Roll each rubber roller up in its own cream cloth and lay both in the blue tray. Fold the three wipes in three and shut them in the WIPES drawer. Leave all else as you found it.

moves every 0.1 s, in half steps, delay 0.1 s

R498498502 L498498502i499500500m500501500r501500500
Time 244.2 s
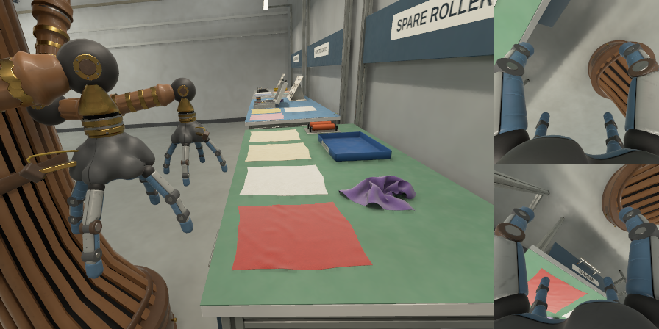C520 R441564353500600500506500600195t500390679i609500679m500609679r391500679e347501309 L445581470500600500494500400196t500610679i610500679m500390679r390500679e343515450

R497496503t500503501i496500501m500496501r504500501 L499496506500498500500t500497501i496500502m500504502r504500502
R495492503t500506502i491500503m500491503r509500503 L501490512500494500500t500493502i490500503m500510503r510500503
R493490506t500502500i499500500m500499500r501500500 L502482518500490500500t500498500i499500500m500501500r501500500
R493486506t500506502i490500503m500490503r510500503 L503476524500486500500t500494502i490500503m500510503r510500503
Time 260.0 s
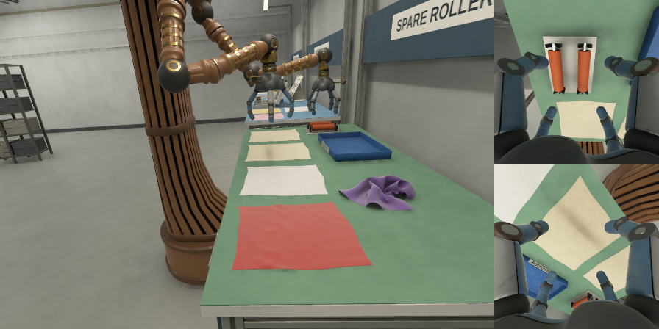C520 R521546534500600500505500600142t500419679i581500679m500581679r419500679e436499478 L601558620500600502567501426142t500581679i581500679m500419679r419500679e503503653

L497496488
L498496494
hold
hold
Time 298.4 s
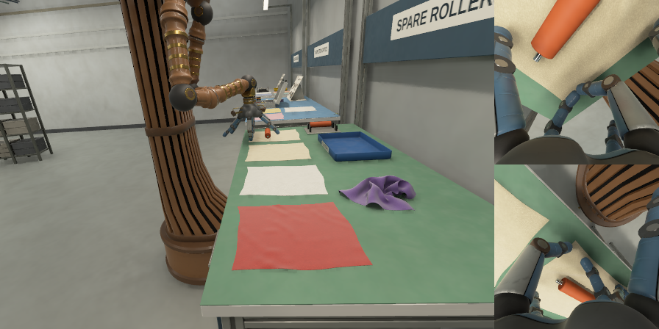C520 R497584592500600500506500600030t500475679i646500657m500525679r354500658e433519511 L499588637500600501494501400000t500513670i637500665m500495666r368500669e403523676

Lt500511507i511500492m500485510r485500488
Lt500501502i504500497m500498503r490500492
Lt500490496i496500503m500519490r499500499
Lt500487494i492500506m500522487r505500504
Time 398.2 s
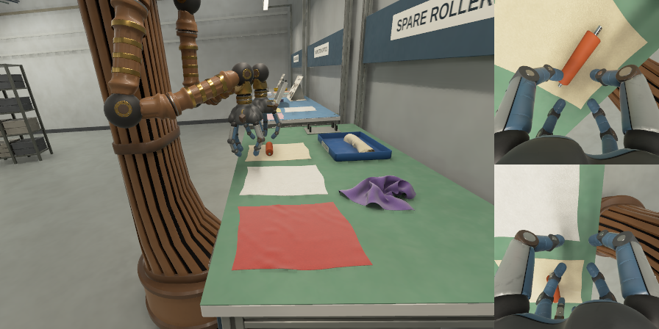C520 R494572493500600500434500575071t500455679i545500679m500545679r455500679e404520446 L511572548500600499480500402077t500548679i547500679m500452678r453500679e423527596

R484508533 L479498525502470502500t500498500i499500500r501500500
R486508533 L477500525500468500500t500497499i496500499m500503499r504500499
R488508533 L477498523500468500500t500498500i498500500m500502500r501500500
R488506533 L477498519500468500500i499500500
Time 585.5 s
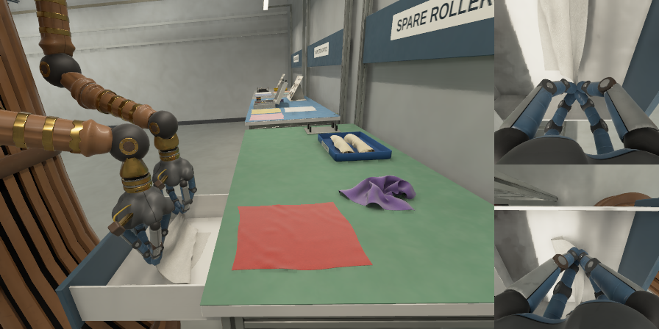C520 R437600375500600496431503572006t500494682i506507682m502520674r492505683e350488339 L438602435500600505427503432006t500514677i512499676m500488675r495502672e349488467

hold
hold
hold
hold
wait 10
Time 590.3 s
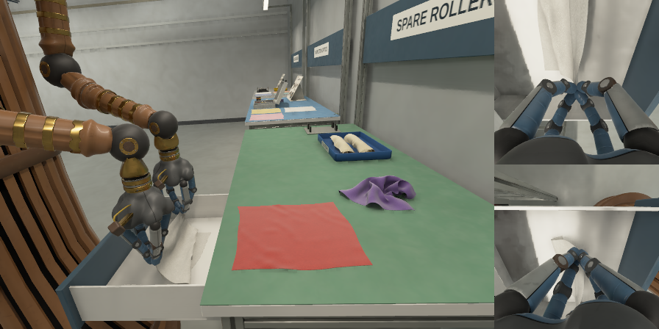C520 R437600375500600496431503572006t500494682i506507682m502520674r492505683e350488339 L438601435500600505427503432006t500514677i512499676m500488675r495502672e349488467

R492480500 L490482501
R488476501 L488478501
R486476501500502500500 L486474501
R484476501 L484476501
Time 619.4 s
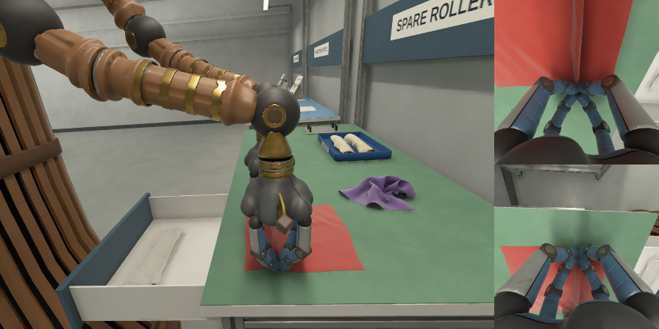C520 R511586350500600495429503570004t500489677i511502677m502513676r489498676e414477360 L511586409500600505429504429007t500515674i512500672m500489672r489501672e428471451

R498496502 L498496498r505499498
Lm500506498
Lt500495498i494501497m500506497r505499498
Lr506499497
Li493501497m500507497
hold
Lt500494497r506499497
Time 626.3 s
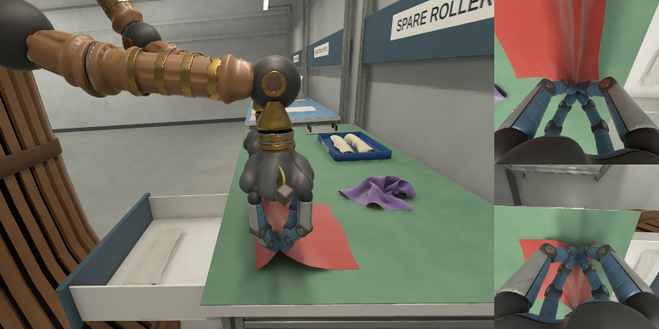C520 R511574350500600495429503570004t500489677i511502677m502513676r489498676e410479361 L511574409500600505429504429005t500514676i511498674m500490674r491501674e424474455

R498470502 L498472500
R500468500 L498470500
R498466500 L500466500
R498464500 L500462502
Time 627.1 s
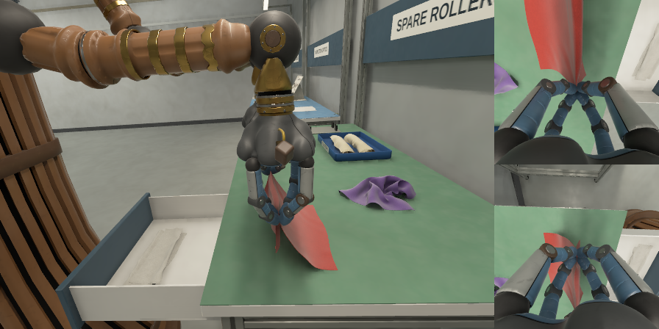C520 R512559350500600495429504570004t500489677i511502677m502513676r489498676e407480361 L512559409500600505429504429005t500514676i511498674m499490674r491502674e421476457

R490452507 L490454507
R490454507 L490454507
R488458509 L490458509
R487462511e501500512 L489462511
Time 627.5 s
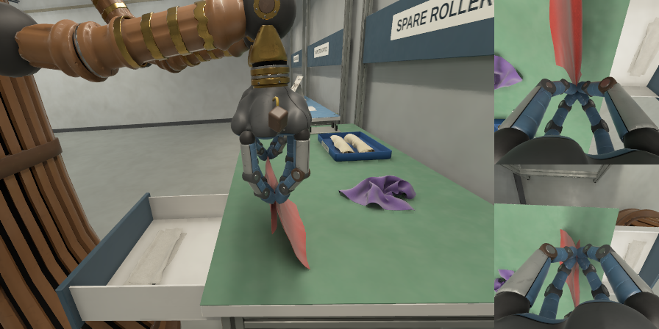C520 R510549352500600495429504570004t500489677i511502677m502513676r489498676e405481361 L510549410501600505429504429004t500514676i511498674m499490674r491502674e419477458

R485470511500502500500 L487470511
R483476513 L485476513
R477480517 L479478517500502500500
R471482522500500502500 L473480521
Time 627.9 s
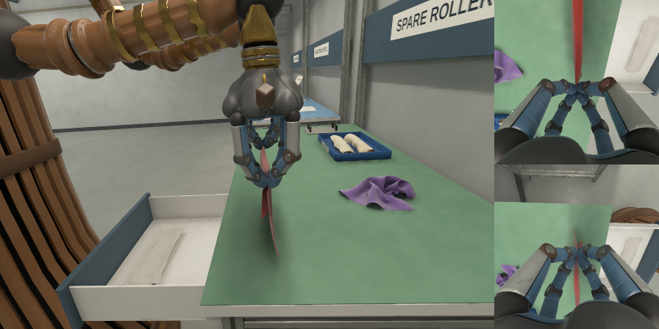C520 R507543354501600495430504571004t500489677i511502677m502513676r489498676e402482362 L508544412500600505429504429004t500514676i511498674m499490674r491502674e416479460

R465484524500502502500 L467484526502502502500
R463484526 L463486528
R461488530 L461488528
R459492528 L461490528500502500500
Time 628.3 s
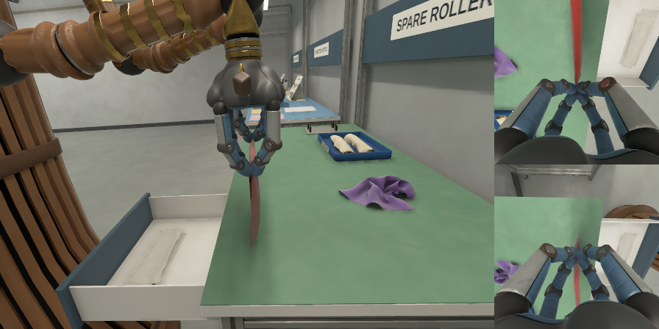C520 R501540359500600495430504572004t500489677i511502677m502513676r489498676e397484361 L501540417500600505428504430004t500514676i511498674m499490674r491502674e409482462

R461494526500502500500 L463494528
R461496524 L461500524
R459500522 L459502522
R457502524500500502500 L459502522t500492496
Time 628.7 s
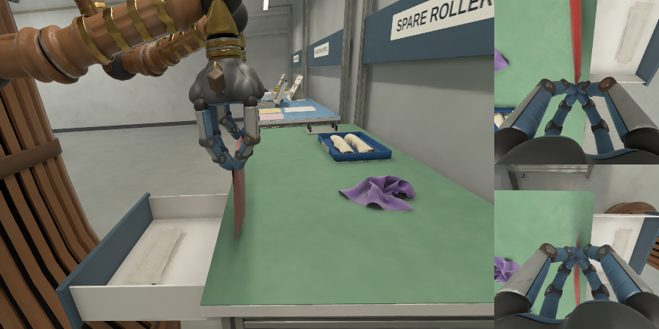C520 R491539365500600495431504572004t500489677i511502677m502513676r489498676e389486359 L492539424500600505428504431004t500514676i511498674m499490674r491502674e399485464

R455506522 L457504522
R457506522 L455506522
R457508522 L457508522
R459508520 L461510520r509498495
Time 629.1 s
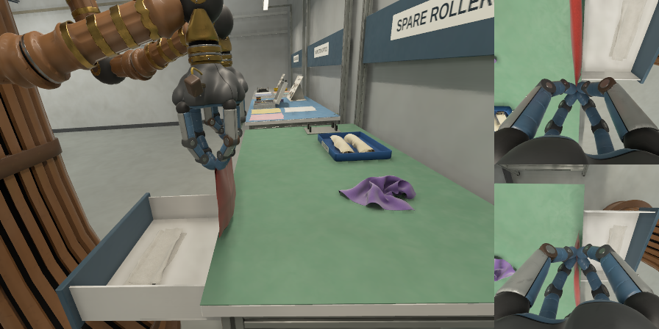C520 R482540370500600494431504572004t500489677i511502677m502513676r489498676e382488356 L483540429500600505428504431004t500513676i511498675m499490674r491502674e389488465

R463510516 L465510516
R467512514 L469512512
R474514509 L474516509
R478518507 L480520507
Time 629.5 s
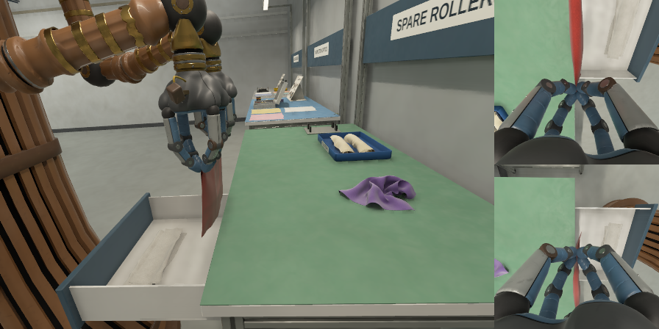C520 R474543374500600494431504572004t500489677i511502677m502513676r489498676e375489353 L476543432500600505428503431004t500513676i511498675m499490674r491502674e380489466

R482526507 L482528507
R484536505 L484536505
R486544503 L486542503500502500500
R488546503 L488546503
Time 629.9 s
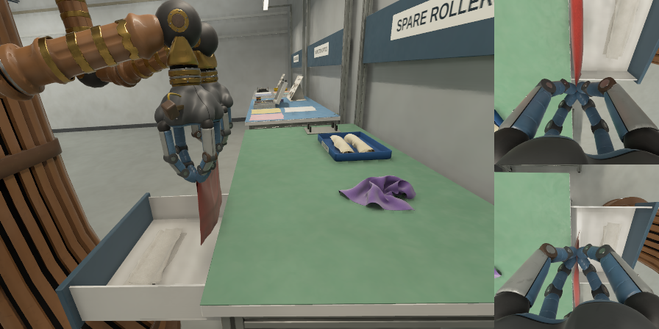C520 R471550375499600494431504572004t500489677i511502677m502513676r489498676e372489351 L473550433500600505428503431004t500513676i511498675m499490674r491502674e376489466

R490544503 L490544503
R494540500 L494540500
R494538500 L496536500
R496536500 L496534500
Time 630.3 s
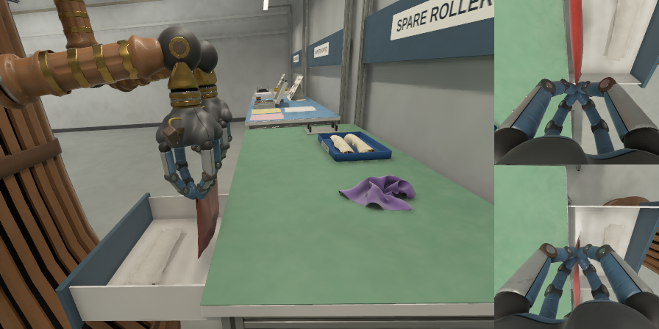C520 R470558375499600494431503572004t500489677i511502677m502513676r489498676e370489350 L471559433500600505427503432004t500513676i511498675m499490674r491502674e374490466

R496532500 L496532500
R496528500 L498530500
R496526498 L498526500
R498526498 L498522500
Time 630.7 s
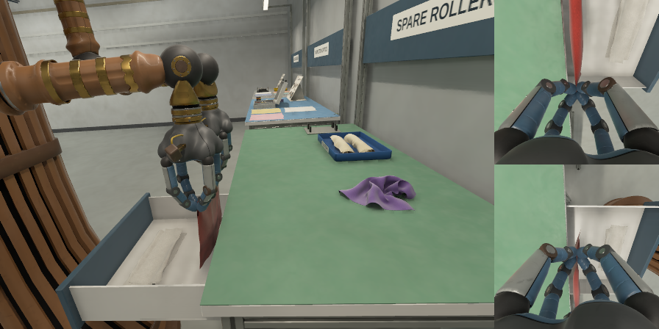C520 R469567375499600495431503572004t500489677i511502677m502513676r489498676e370490350 L471567433500600505427503432004t500513676i511498675m499490674r491502674e374490466

R498522500 L498520500
R498518500 L498518500
R498514500 L498514500
R498512500 L498512500
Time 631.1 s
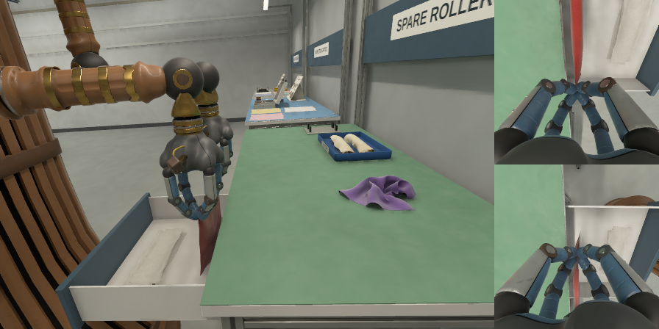C520 R469572375499600495431503572004t500489677i511502677m502513676r489498676e370490350 L471572433500600505427503432004t500513676i511498675m499490674r491502674e374490466

hold
hold
R498498500
hold
hold
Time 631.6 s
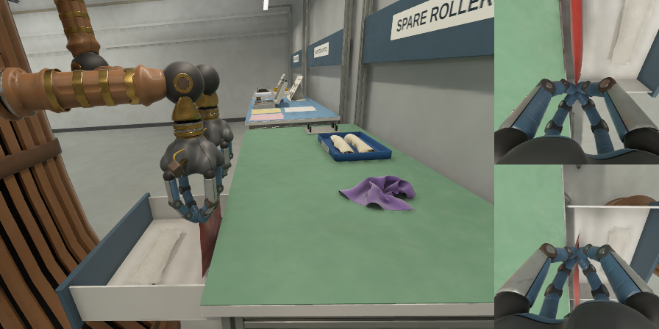C520 R469573375499600495431504572004t500489677i511502677m502513676r489498676e370489350 L471573433500600505427503432004t500513676i511498675m499490674r491502674e374490466

R498498500500502500500 L498500500
R496502500 L496502500
R492506500 L492506500
R486510501 L486510501
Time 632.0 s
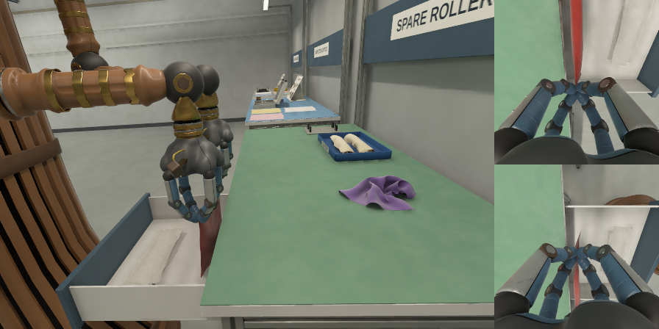C520 R469573375499600495432503573004t500489677i511502677m502513676r489498676e370489350 L471573433500600505427503432004t500513676i511498675m499490674r491502674e374490466

R482512501 L482512501
R480516501 L478516501
R476518501502500498500 L476518501
R474518501 L474518501500500498500
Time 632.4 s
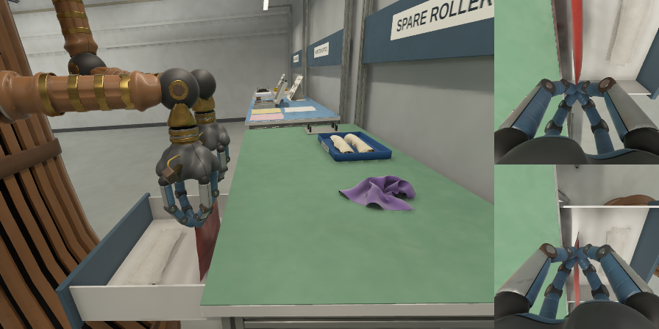C520 R466576375499600495432504573004t500489677i511502677m501513676r489498676e368490349 L468576434500600505427503432004t500513676i511498675m499490674r491502674e371490466

R472516501 L472516501
R472514501 L470516502
R468514502 L470514502
R468514502 L470514502
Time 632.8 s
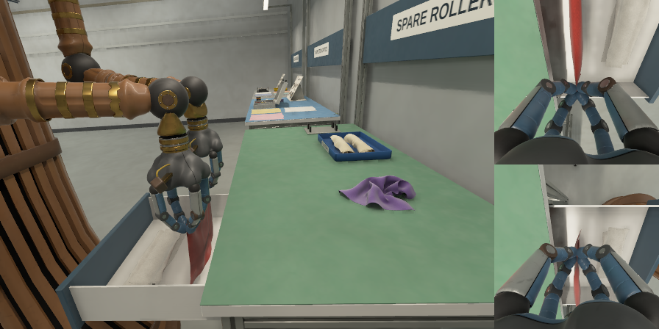C520 R460580375500600495432503573004t500489677i511502677m501513676r489498676e363490346 L462580434501600505427504432004t500513676i511498675m499490674r491502674e366490466

R470512502 L468514502
R468512502 L468512502
R468512502 L468512502
R468514502e487496483 L468514502e476496493
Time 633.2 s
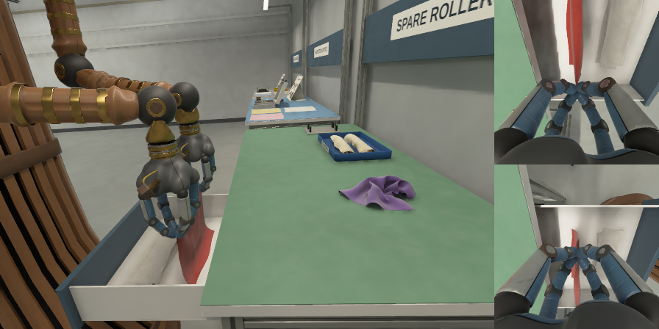C520 R454583376500600495432504573004t500489677i511502677m501513676r489498676e359489343 L455584434501600505427504432004t500513676i511498675m499490674r491502674e360489466

R470514502e487496483 L470514502
R470512502e487498485 L468514502
R468514500 L468512502
R472512501 L470512502
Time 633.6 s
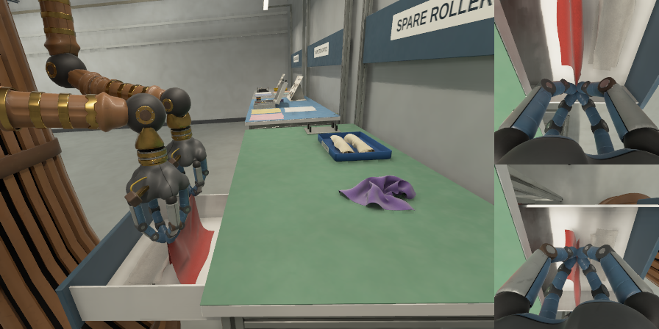C520 R447586376500600495432504573004t500489677i511502677m501513676r489498676e355489339 L449587434501600505427504432004t500513676i511498675m499490674r491502674e354488466

R474510501 L474510501
R478508501 L478508501
R482506503 L482506501
R488504503 L488504501
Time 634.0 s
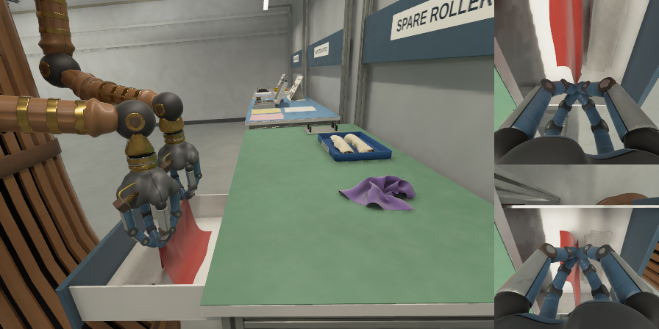C520 R442589376500600495432504573004t500489677i511502677m501513676r489498676e352488337 L443589434501600505427504432004t500513676i511498675m499490674r491502674e350488466

hold
hold
hold
hold
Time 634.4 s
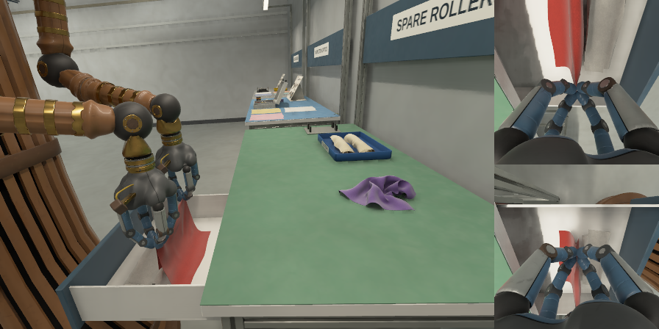C520 R440590376500600495432503573004t500489677i511502677m501513676r489498676e351488336 L442590434501600505427504432004t500513676i511498675m499490674r491502674e349488466

R498498500
L500500500
hold
hold
hold
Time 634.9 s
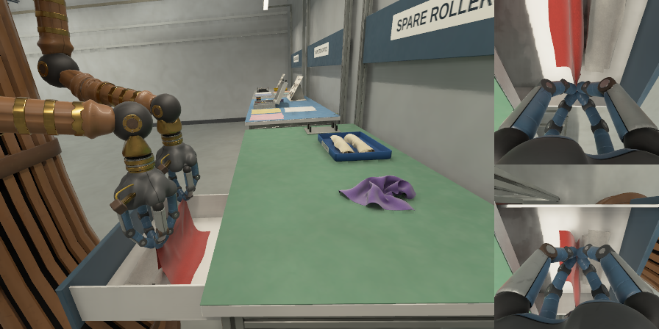C520 R440590376500600495432503573004t500489677i511502677m501513676r489498677e351488336 L442590434501600505427504432004t500513676i511498675m499490674r491502674e349488466

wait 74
R496502500 L494502500
R492508500 L492508500
R490512499 L490512501
R490514499 L490514501
R492516498498502500500 L490516499
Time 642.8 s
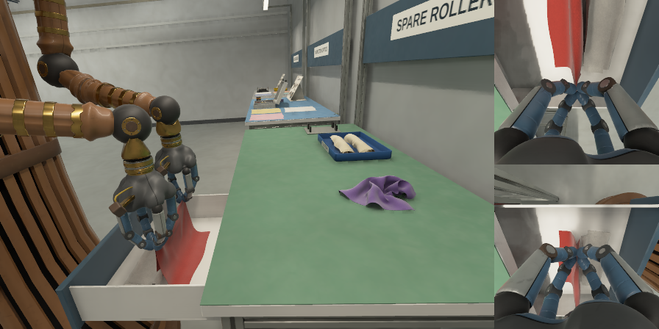C520 R439591376500600495432503573004t500489677i511502677m501513676r489498677e351488336 L441592434501600505427504432004t500513676i511498675m499490674r491502674e348488466

R494520498 L492518498500500502500
R498520498500500500500 L498520500
R500520496 L504522500
R508520496 L508520498
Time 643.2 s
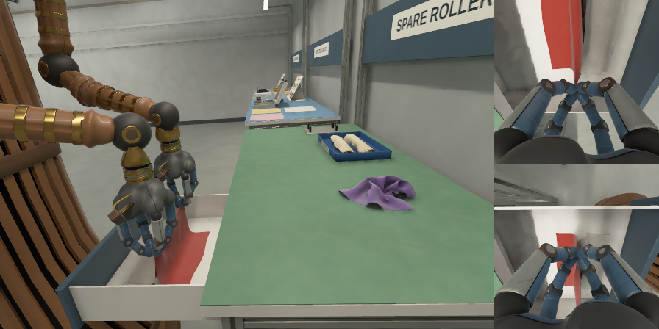C520 R438596376500600495432504573004t500489677i511502677m501513676r489498677e351488336 L440596434500600505427503432004t500513676i511498675m499490674r491502674e350488466

R512520497 L510518495
R514518499 L514518497
R512518497 L516518497
R514516497 L514518497
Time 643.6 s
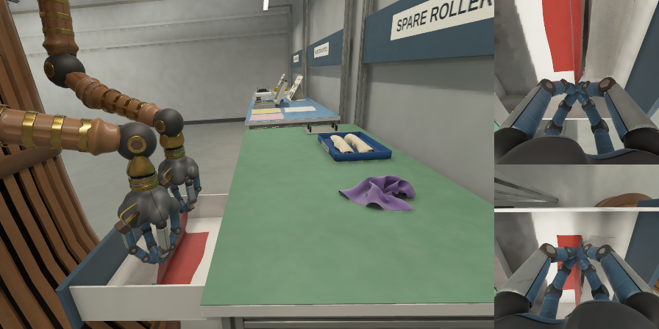C520 R441600375499600495432503573004t500489677i511502677m501513676r489498677e354489339 L443601433500600505427503432004t500513676i511498675m499490674r491502674e354489466

R516516499 L514516499
R516516499 L514516499
R516516497 L514516499
R514516497 L516516499
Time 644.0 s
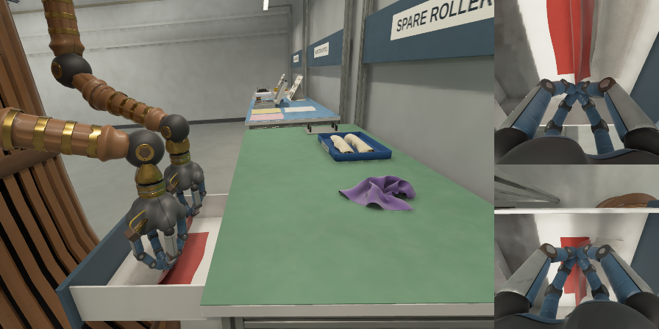C520 R444604374499600495432503573004t500489677i511502677m501513676r489498677e358489342 L446605433499600505427503432004t500513676i511498675m499490674r491502674e360489466

R512516499 L514516499
R514516499 L514518499
R514518499 L514518499
R512518497 L512518497
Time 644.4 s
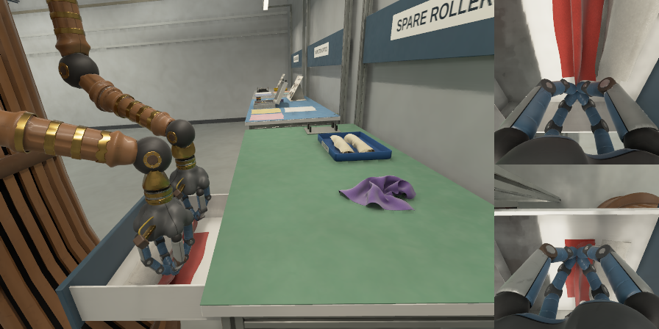C520 R448608374500600495432503573004t500489677i511502677m501513676r489498677e362489345 L450609433500600505427503432004t500513676i511498675m499490674r491502674e366489466

R512516499 L512516497
R508516500 L508516500
R506514500 L508512500
R506510500 L506510500
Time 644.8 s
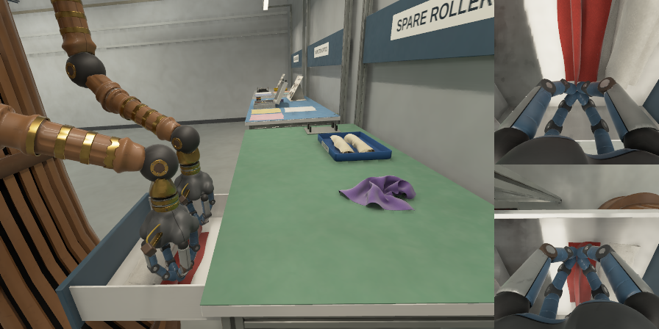C520 R450612374499600495432503573004t500489677i511502677m501513676r489498677e366490348 L452613432499600505427503432004t500513676i511498675m499490674r491502674e371489466

R504506500 L502508500
hold
R500500500
hold
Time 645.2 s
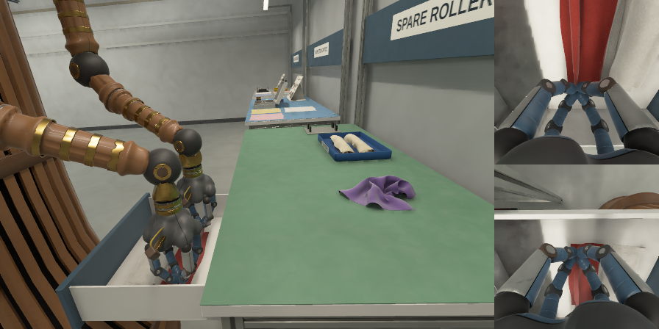C520 R452615374500600495432504573004t500489677i511502677m501513676r489498677e368489349 L454615432500600505427503432004t500513676i511498675m499490674r491502674e373489465

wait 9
R500502500 L500502502
R502504500 L502506502
R504504500 L504506500
R504506500 L506506500500500498500
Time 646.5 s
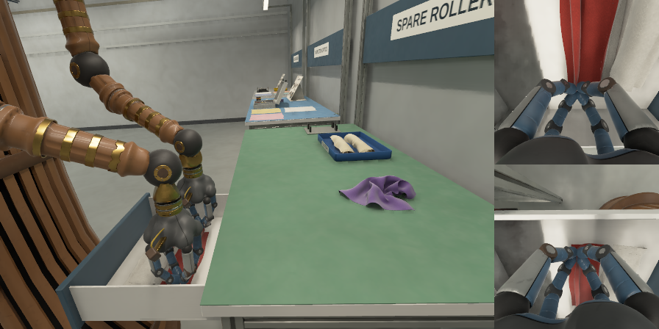C520 R452615373500600495432504573004t500489677i511502677m501513676r489498677e369489350 L454616432500600505427503432004t500513676i511498675m499490674r491502674e374489465

R502508500500498500500 L504508500
R502506500 L502508500
R502506500 L502506500
R502506500 L502504500
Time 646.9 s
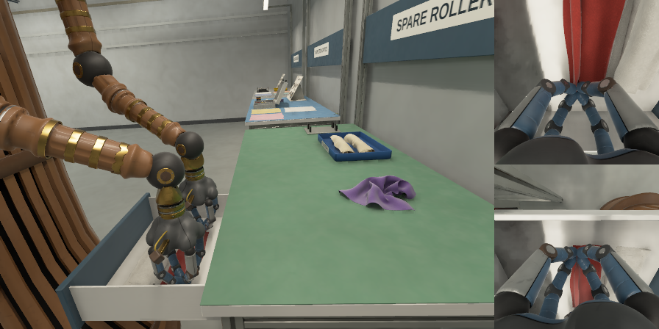C520 R453617373500600495431503573004t500489677i511502677m501513676r489498677e370489351 L455617432500600505427504432004t500513676i511498675m499490674r491502674e376489465

hold
hold
hold
hold
R500498500t500506496i488498493m499490494r511502493 L500498500t500495496i492502495m501507496r505498496
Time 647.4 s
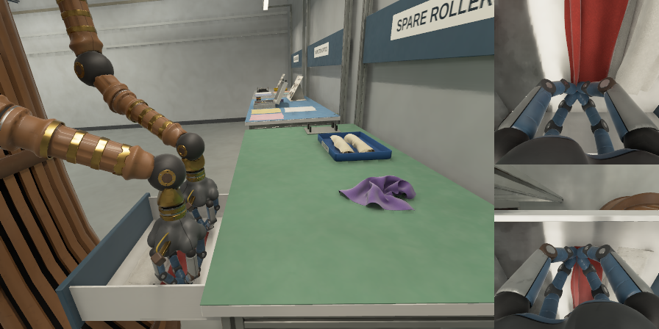C520 R454618373500600495431504573004t500489677i511502677m501513676r489498677e371489351 L456618432500600505427504432004t500513676i511498675m499490674r491502674e377489465

Rt500495499i501498498m499501498r499502498 Lt500504500i503502500m501496501r494498501
Rt500485502i515498502m499513502r486502502 Lt500514502i515502503m501484504r483498504
Rt500484502i519498502m499517503r482502502 Lt500516503i518502504m501481504r480498505
Rt500486503m499516504r482501503
